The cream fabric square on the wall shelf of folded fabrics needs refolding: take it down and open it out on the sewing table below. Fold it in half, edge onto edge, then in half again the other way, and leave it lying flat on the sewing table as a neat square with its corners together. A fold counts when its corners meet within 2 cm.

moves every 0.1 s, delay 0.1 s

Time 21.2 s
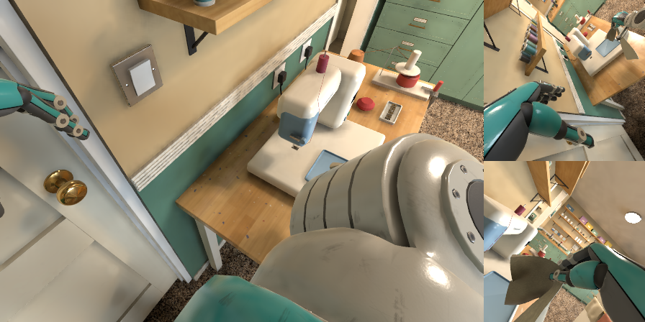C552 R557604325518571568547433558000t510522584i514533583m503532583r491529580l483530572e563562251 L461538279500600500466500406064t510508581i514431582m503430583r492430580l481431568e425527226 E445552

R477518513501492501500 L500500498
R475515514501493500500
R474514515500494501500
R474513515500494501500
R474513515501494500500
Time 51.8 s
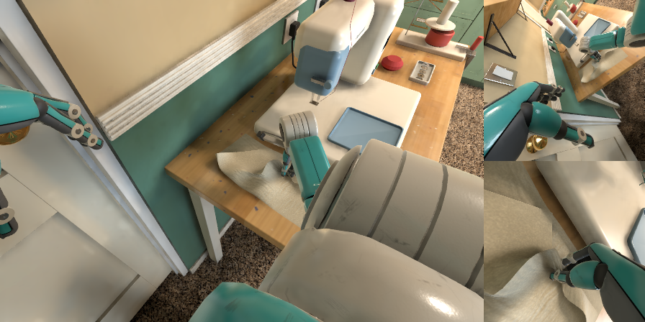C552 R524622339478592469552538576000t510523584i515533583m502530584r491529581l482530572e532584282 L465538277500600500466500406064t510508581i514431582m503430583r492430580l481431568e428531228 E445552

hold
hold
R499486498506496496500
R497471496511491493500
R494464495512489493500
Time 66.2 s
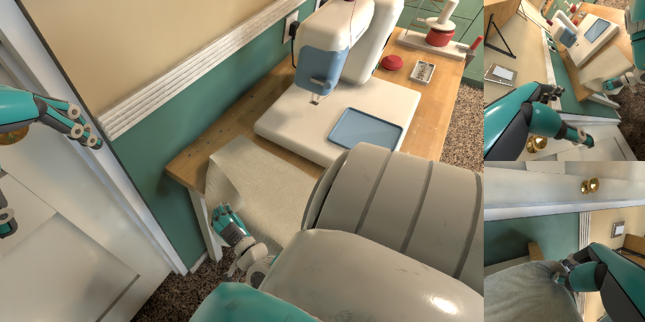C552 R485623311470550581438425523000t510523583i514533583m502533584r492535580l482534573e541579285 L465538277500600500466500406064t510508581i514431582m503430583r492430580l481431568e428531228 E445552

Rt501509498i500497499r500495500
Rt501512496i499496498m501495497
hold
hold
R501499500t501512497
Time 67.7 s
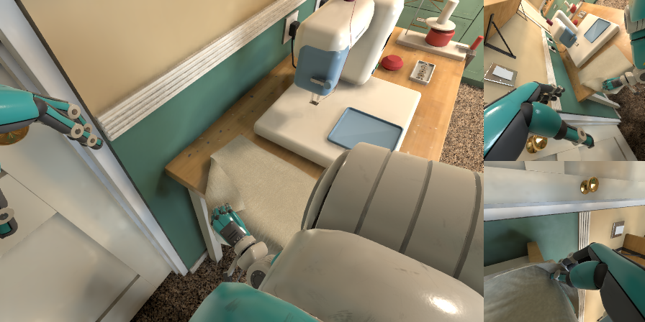C552 R485623311470550581438425523000t510523584i514533583m502531584r492529581l482530572e542579285 L465538277500600500466500406064t510508581i514431582m503430583r492430580l481431568e428531228 E445552

hold
hold
hold
hold
hold
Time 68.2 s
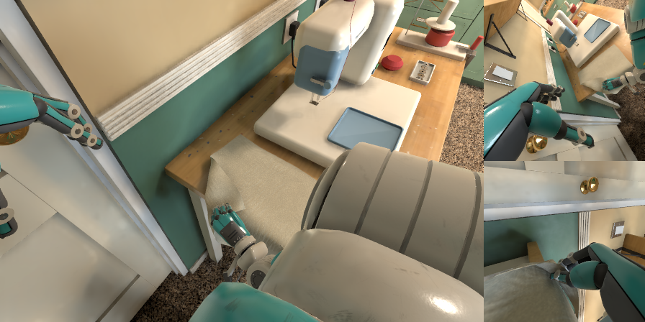C552 R485623311470550581438425523000t510523584i514533583m502531584r492529581l482530572e542579285 L465538277500600500466500406064t510508581i514431582m503430583r492430580l481431568e428531228 E445552

hold
hold
hold
R498496500502497493500
R496493501503494486500
R496492501504493483500
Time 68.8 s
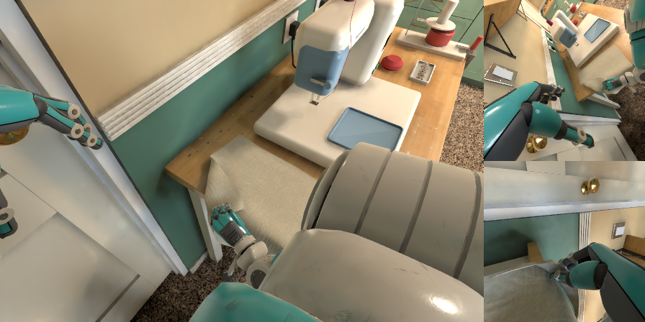C552 R485622312471550581435427522000t510523584i514533583m502531584r492529581l482530572e542578286 L465538277500600500466500406064t510508581i514431582m503430583r492430580l481431568e428531228 E445552

R495492501504493483500e504489515
R495492501505493483500
R495493501504492482500
R494494501504492482500
R493495501504493483500
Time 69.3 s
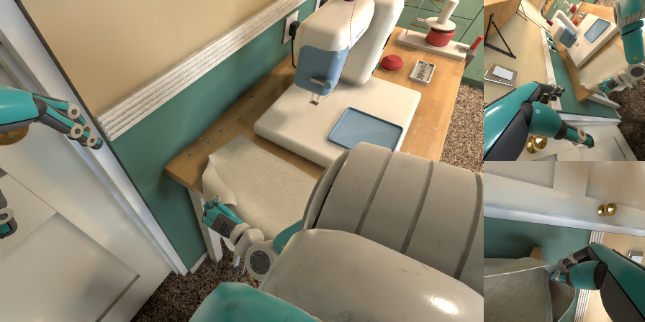C552 R482619313476553581413451507000t510523584i514533583m502531584r492528581l482530572e545573293 L465538277500600500466500406064t510508581i514431582m503430583r492430580l481431568e428531228 E445552

R493496501503493483500
R492497501502492482500
R492498501502492483500
R492498501503493483500
R492498501503493483500
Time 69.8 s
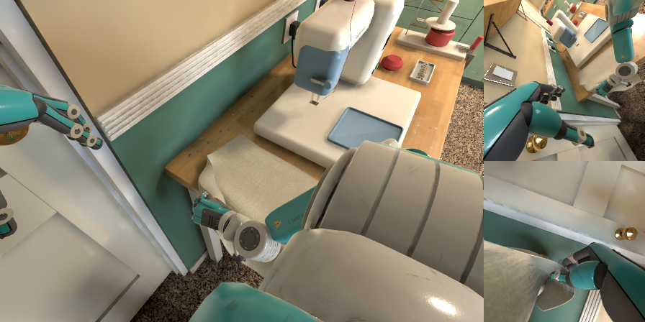C552 R479617314482555581403478494000t510523584i514533583m502531584r492528581l482530572e544569298 L465538277500600500466500406064t510508581i514431582m503430583r492430580l481431568e428531228 E445552

R492498500503493482500
R492499501503492482500
R492499501502492482500
R493500501501493482500
R493501501501493482500
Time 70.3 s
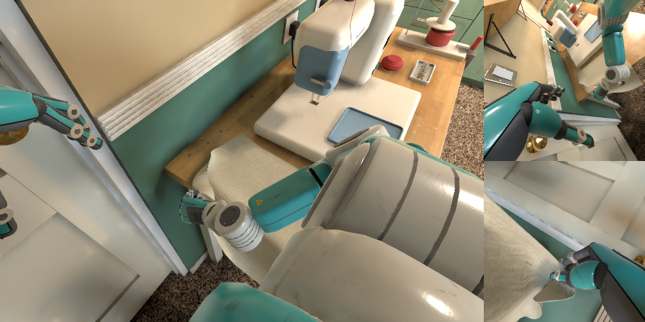C552 R474617315489556582403513479000t509523584i514533583m502531584r492528581l482530572e540567302 L465538277500600500466500406064t510508581i514431582m503430583r492430580l481431568e428531228 E445552

R493502501501493482500
R493503501501493482500
R494503501501493482500
R494502501501493482500
R494502501501493482500
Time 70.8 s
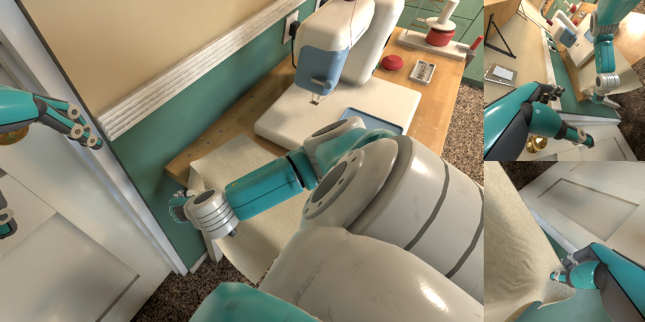C552 R470618316498557582416543467000t509523584i514533583m502531584r492528581l482530572e532566306 L465538277500600500466500406064t510508581i514431582m503430583r492430580l481431568e428531228 E445552

R493503501500493482500
R494503501500494482500
R495503500500494482500
R496503499500494482500
R496503499500494482500
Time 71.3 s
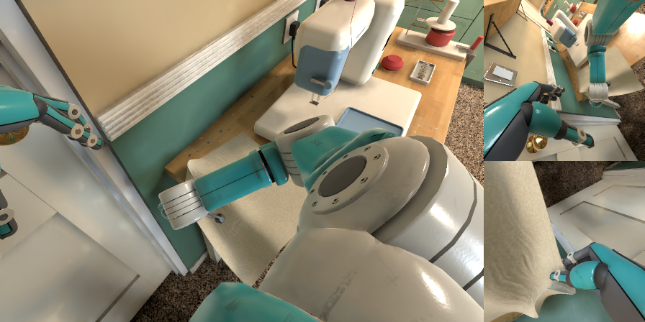C552 R467620317507556583439568459000t509523584i514533583m502531584r492528581l482530572e522567307 L465538277500600500466500406064t510508581i514431582m503430583r492430580l481431568e428531228 E445552

R496503500500494482500
R496503500500495483500
R498502499500497490500
R500500498500499496500
hold
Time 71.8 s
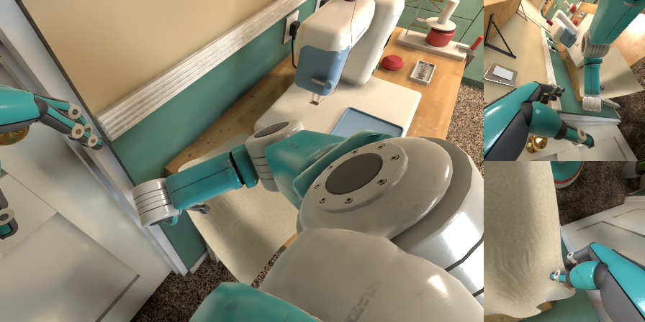C552 R466622318515553583465582454000t509523584i514533583m502531584r492528581l482530572e513568306 L465538277500600500466500406064t510508581i514431582m503430583r492430580l481431568e428531228 E445552

hold
hold
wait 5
R500500499t501509497i500496499m500497499r500502500l499501500
R500501499t500496500i501510502m499511502r498515503l496512502
R501502499t500478500i501527502m499530501r498532503l496528500
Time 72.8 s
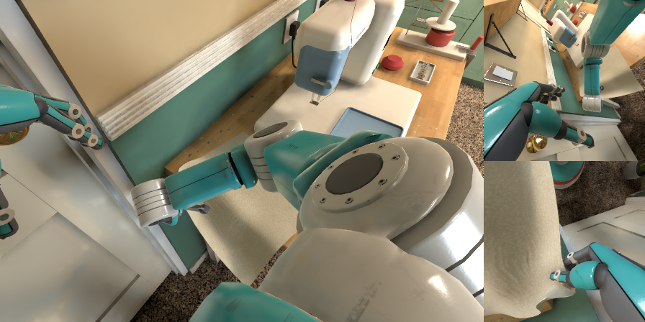C552 R466622317515553583466582454000t510523584i514533583m502531584r492529580l482530572e512568306 L465538277500600500466500406064t510508581i514431582m503430583r492430580l481431568e428531228 E445552

R501502499t500469498i500531500m500532499r499536499l501535495
Ri499527497m502526497r502525497
R500500497m502514497r502513497
R499497493l501504498
R499493489
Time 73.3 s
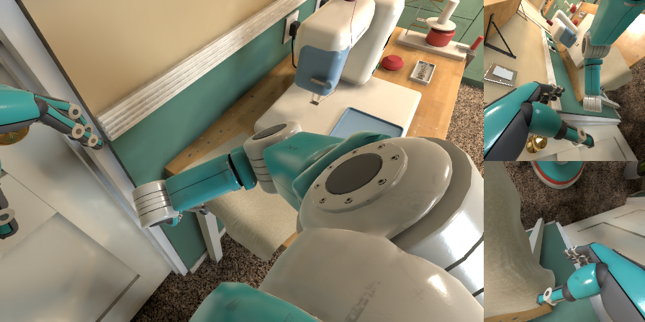C552 R466623317515553583466582454063t510494582i514568583m502568583r491568581l481567569e512568305 L465538277500600500466500406064t510508581i514431582m503430583r492430580l481431568e428531228 E445552

R498490486t500499500
R498489485
R499489487500503503500
R501490490499508505500
R504491494499512507500
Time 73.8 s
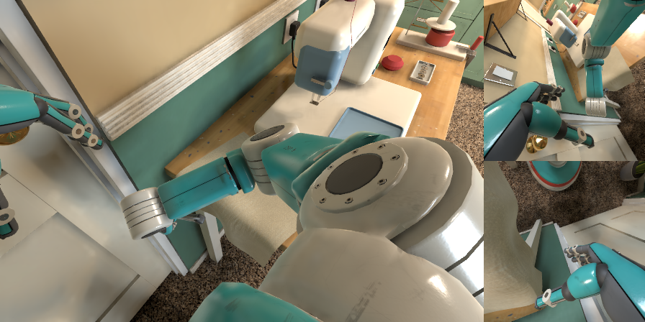C552 R465619311516554583464581454063t510492581i513570582m503570583r491570581l481568568e512569305 L465538277500600500466500406064t510508581i514431582m503430583r492430580l481431568e428531228 E445552

R505491496499515509500
R505491497499516509500e505497503
R505491498499516509500
R505491498499517510500
R505492497498517510500
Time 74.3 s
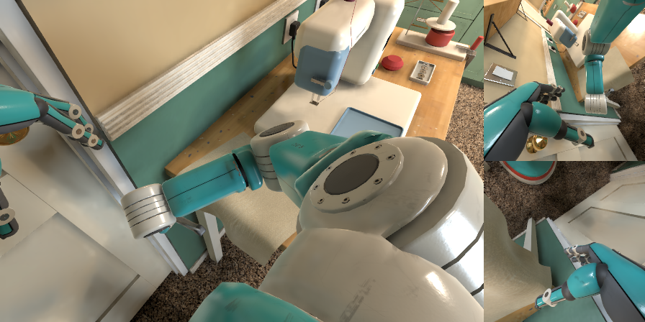C552 R467615309528559576441573465063t510492581i513570582m503570583r491570581l481568568e515568306 L465538277500600500466500406064t510508581i514431582m503430583r492430580l481431568e428531228 E445552

R505492497498516509500
R505491498499516509500
R505491498499516509500
R506492499499516509500
R508495500499516510500
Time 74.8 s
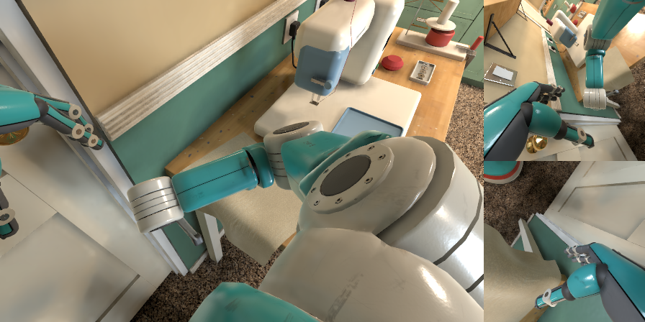C552 R470611308538567564422560484063t510492581i513570582m503570583r491570581l481568568e519568306 L465538277500600500466500406064t510508581i514431582m503430583r492430580l481431568e428531228 E445552

R510496502499516510500
R512497503499516510500
R512498503499516509500
R512499503499516509500
R512498504498516510500
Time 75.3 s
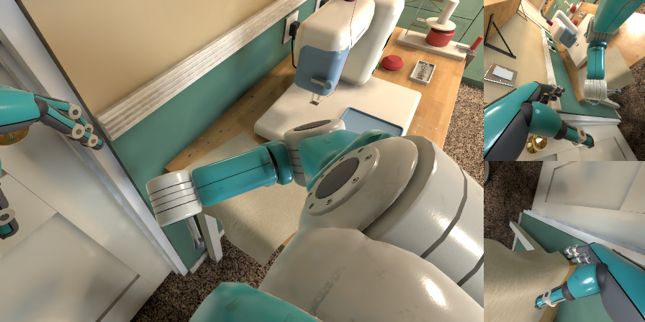C552 R475609310543575550411545508063t510492581i513570582m503570583r491570581l481568568e526567306 L465538277500600500466500406064t510508581i514431582m503430583r492430580l481431568e428531228 E445552

R512498504498516510500
R512498504499516509500
R512498503499516509500
R512498503499516509500
R513498504499516509500
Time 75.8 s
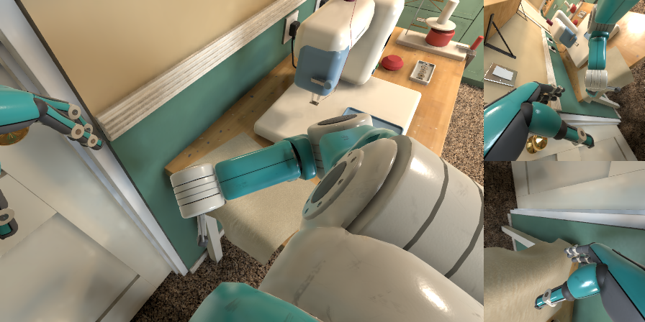C552 R480609312542583537410531531063t510492581i513570582m503570583r491570581l481568568e534565307 L465538277500600500466500406064t510508581i514431582m503430583r492430580l481431568e428531228 E445552

R513498504499516510500
R512499504499516510500
R512501504499516509500
R513502505498516509500
R513503506498516510500
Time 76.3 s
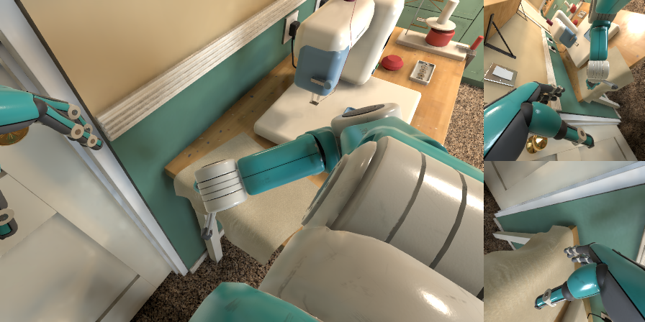C552 R487609314535591522420516558063t510492581i513570582m503570583r491570581l481568568e541560306 L465538277500600500466500406064t510508581i514431582m503430583r492430580l481431568e428531227 E445552

R512503506499516510500
R512503505499516509500
R513503505499516509500
R513503506499516509500
R513504506499516510500
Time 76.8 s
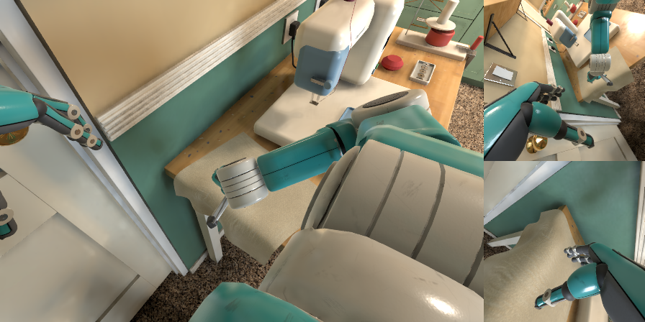C552 R493611318523597511439506579063t510492581i513570582m503570583r491570581l481568568e546555306 L465538277500600500466500406064t510508581i514431582m503430583r492430580l481431568e428531227 E445552

R513504506499516510500e504489502
R513503505499516509500
R512503505498516509500
R513504505498516510500
R512503505499515509500
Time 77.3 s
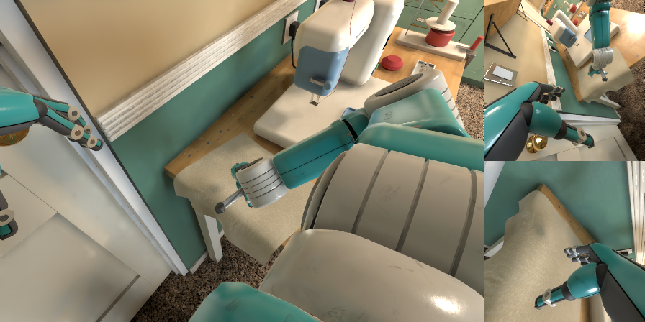C552 R499613321509599504461500592063t510492581i513570582m503570583r491570581l481568568e549550307 L464538277500600500466500406064t510508581i514431582m503430583r492430580l481431568e428531227 E445552

R508501502500509505500
R503500500
R501499499500501500500
hold
hold
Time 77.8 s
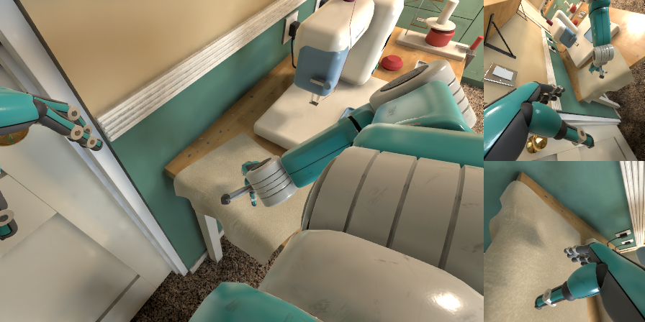C552 R502615323500600502478498597063t510492581i513570582m503570583r491570581l481568568e550548307 L464538277500600500466500406064t510508581i514431582m503430583r492430580l481431568e428531227 E445552

R501509498
R501517498
R500518499
R500514499
R502510500500499500500
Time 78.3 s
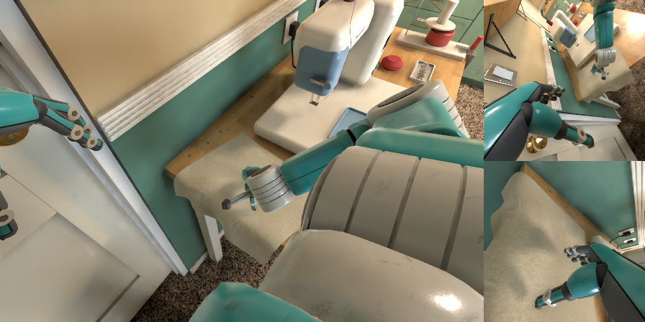C552 R502620323500600502478498598063t510492581i513570582m503570583r491570581l481568568e550554305 L464538277500600500466500406064t510508581i514431582m503430583r492430580l481431568e428531227 E445552

R505506501500497500500
R508502502500496500500
R511500503500495500500
R512500504501494500500
R513500504501494500500m499499500
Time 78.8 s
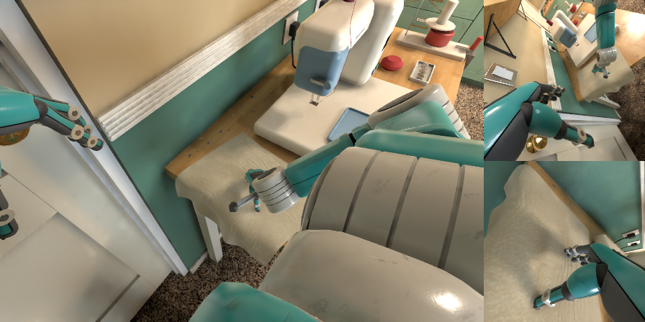C552 R505623324500600501473499596063t511491581i513570582m503571582r491570581l481568568e551553305 L465538277500600500466500406064t510508581i514431582m503430583r492430580l481431568e428531228 E445552

R513500504500495500500
R512500504500495500500t498502500
R512500504500495500500t497503501
R513500503500495500500
R513500504500496500500t497503501m499499501
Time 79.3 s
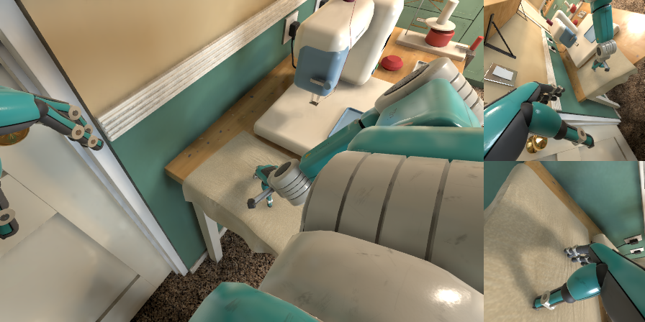C552 R511623327499600501463498593063t511491581i513570582m503570582r491570581l481568568e551547307 L465538277500600500466500406064t510508581i514431582m503430583r492430580l481431568e428531228 E445552

R512500504500497500500
R512500505t497503501
R512500505500499500500
R512500505
R511500505
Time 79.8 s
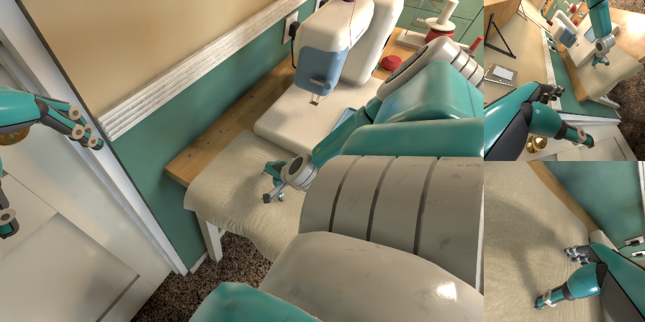C552 R516623329499600501459499591063t510492581i513570582m503571583r491570581l481568568e550542308 L465538277500600500466500406064t510508581i514431582m503430583r492430580l481431568e428531228 E445552

R507500503
hold
Rm499498500
hold
hold
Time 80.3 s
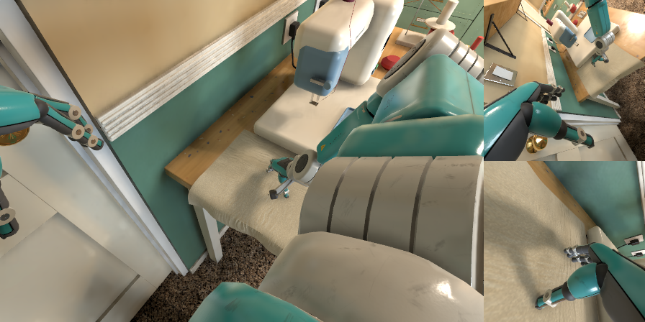C552 R519623331499600501459499591063t509492581i513570582m503570583r491570581l481568568e550541309 L465538277500600500466500406064t510508581i514431582m503430583r492430580l481431568e428531228 E445552

Rm499498501
hold
Rt499502501
hold
Rt500502500
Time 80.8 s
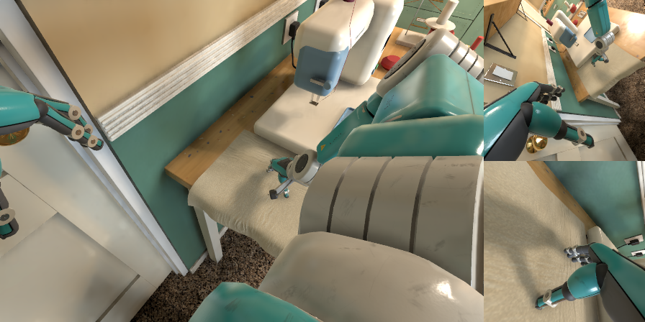C552 R519623331499600501459498591063t509493581i513570582m503570583r491570581l481568568e550541309 L465538277500600500466500406064t510508581i514431582m503430583r492430580l481431568e428531228 E445552

hold
hold
Rt501501501
hold
hold
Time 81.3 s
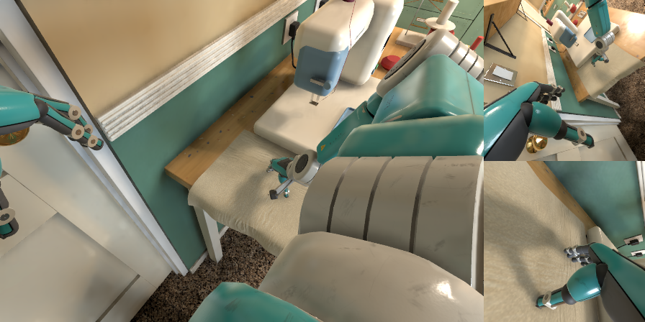C552 R519623331499600501459498591063t509493581i513570582m503570583r491570581l481568568e550541309 L464538277500600500466500406064t510508581i514431582m503430583r492430580l481431568e428531228 E445552

Rt501500500
hold
R502500499500499500500t502500500
R503501501500497500500
R503501503500496500500t501500500m499499500
R503500504500495500500
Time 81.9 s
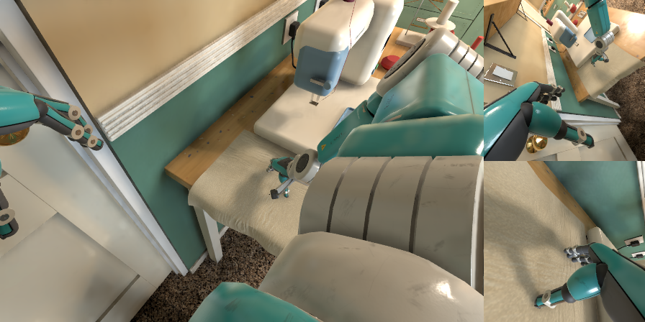C552 R519623332499600501457498590063t510493581i513570582m503569583r491570581l481568568e550541309 L464538277500600500466500406064t510508581i514431582m503430583r492430580l481431568e428531228 E445552

R503499504500495500500
R503495503500497500500m499501500
R502490501500498500500t499502500
R501485499t499500500m500501500
R500485498m501501500
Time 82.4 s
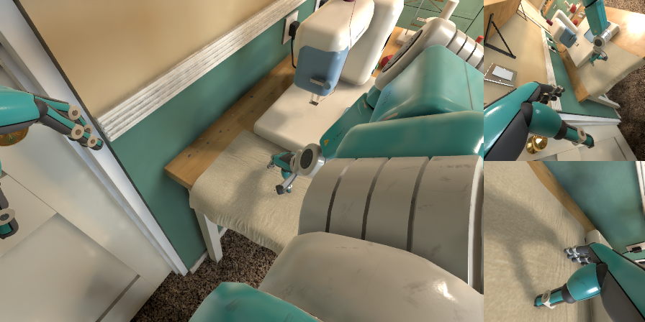C552 R520622334499600501451498587063t511493581i513570582m502569583r491570581l481568568e548538310 L464538277500600500466500406064t510508581i514431582m503430583r492430580l481431568e427531227 E445552

R500491498
R501496499
hold
hold
hold
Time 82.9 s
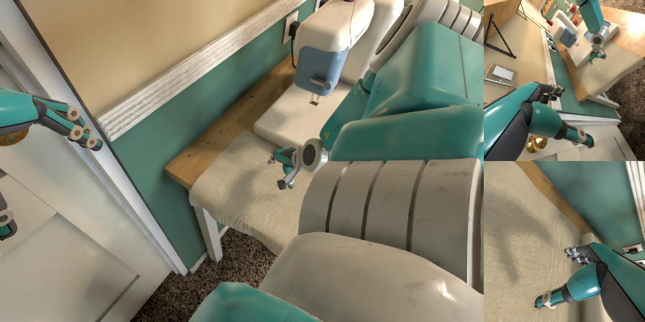C552 R520618334499600501450498587063t510492581i513570582m503570583r491570581l481568568e545533312 L464538276500600500466500406064t510508581i514431582m503430583r492430580l481431568e428531227 E445552

hold
hold
hold
hold
hold
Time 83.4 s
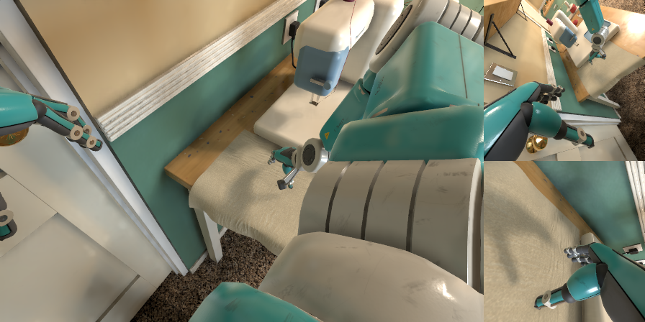C552 R520618334499600501450498587063t510492581i513570582m503570583r491570581l481568568e545533312 L464538276500600500466500406064t510508581i514431582m503430583r492430580l481431568e427531227 E445552

hold
hold
hold
R501498496501500500500t500501501i500499501m500499500r500499499l501499500
R502495480507499502500t500515501i500488501m500488500r500488499l501491504
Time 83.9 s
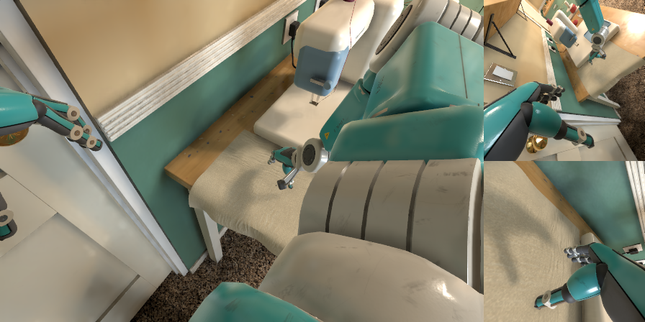C552 R520618334499600501450498587063t510492581i513570582m503570583r491570581l481568568e545533312 L464538276500600500466500406064t510508581i514431582m503430583r492430580l481431568e427531227 E445552

R503491463514497504500i500488501
R504488454516496505500t500511500i500489500m500489500r500489500
R505488453516496505500i500498500l500495501
R505491454517497506500m500499500
R505494456517497506500t500501500i500495500m500497500
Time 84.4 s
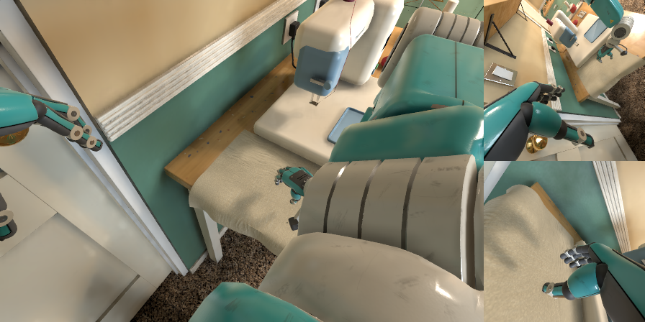C552 R522614317492597522447477581039t510507583i513556583m503556583r491556580l482559572e549536310 L464538276500600500466500406064t510508581i514431582m503430583r492430580l481431568e427531227 E445552

R505497457517497506500t500501500i500498500m500499500l500499500
R505500458517497505500t500505500i501500500m500498500
R505502458518497505500t500500499i501501500m500500499
R505503458517497505500t500499500
R505506462516496506500
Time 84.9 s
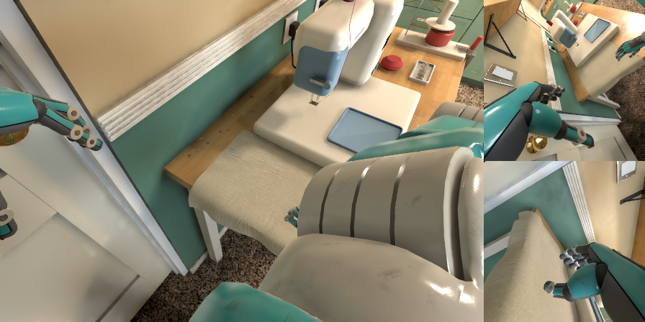C552 R524612296481584551446448566035t510509582i514555583m503554583r491555580l482556572e560554294 L464538277500600500466500406064t510508581i514431582m503430583r492430580l481431568e427531227 E445552

R505510468515496505500
R504517476514497504500m500500501
R503522483512498504500
R503525488510498504500e490522469
R504524490509498503500
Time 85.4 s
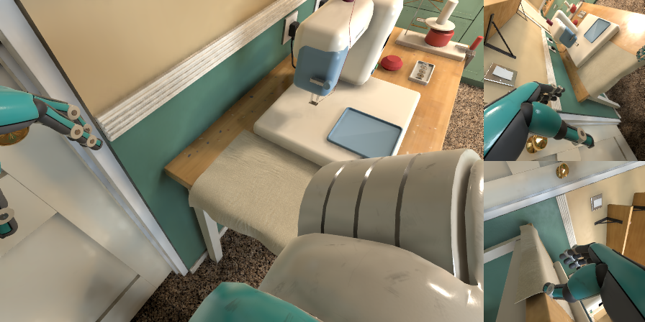C552 R526619282471566570449428547038t510507582i514555583m503555583r491555580l482556572e561568275 L464538277500600500466500406064t510508581i514431582m503430583r492430580l481431568e427531228 E445552

R504515493
hold
R501500499
hold
R501500499501499499500t500498500i500502500m500502500r500502500l500502500
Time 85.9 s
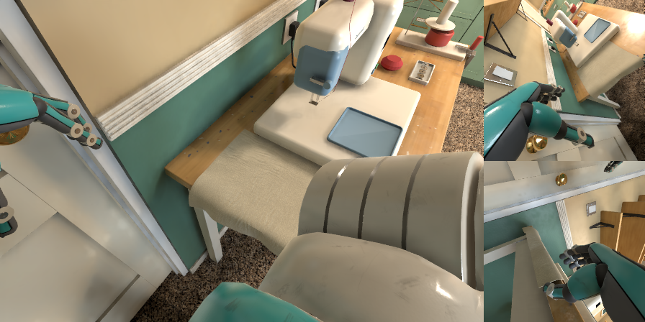C552 R527625279468559574450423540038t510507582i514555583m503554583r491555580l482556572e557573267 L464538277500600500466500406064t510508581i514431582m503430583r492430580l481431568e427531228 E445552

R501504503503496496500
R501507507504492492500m500502500l500502500
R501508509504491491500
R500507509503492493500
R498505508502495496500
